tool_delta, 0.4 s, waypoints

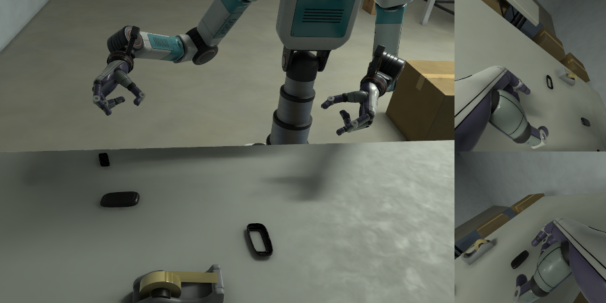R -216 445 753, 57 47 -68, -77 0 -64, 34, tips 15 12 112, 15 85 116, 6 37 87, -9 32 79, -19 32 71. L 283 444 756, -94 28 -21, -30 -34 89, 39, tips 15 -8 122, 15 -89 122, 6 -37 87, -9 -31 78, -19 -32 71. Camera 583, 4 59 80, 100 -6 0

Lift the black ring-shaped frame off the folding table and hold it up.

R476512501493467506486t501509492i501491489m500500500r500500499l500501501 L510478524484470506497t500499500i500504501m500500500r500500499l501500500
